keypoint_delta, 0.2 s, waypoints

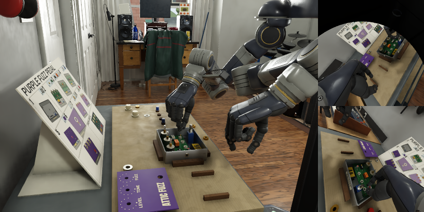R 76 332 727, -4 100 -5, -63 -6 -77, 0, tips 15 37 124, 16 56 125, 7 44 66, -10 41 59, -21 41 54. L 191 274 494, -2 100 1, 97 2 -25, 12, tips 15 -28 125, 15 -66 126, 6 -44 74, -10 -40 66, -21 -39 60. Base. Camera 405, 0 34 94, 100 -1 0

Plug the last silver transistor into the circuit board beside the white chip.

R499514499500500500500499501t501506498i501494498m500500500r500500500l500500500 L500500500504500499496499502t500500500i500500500m500500500r500500500l501500500 B500500500
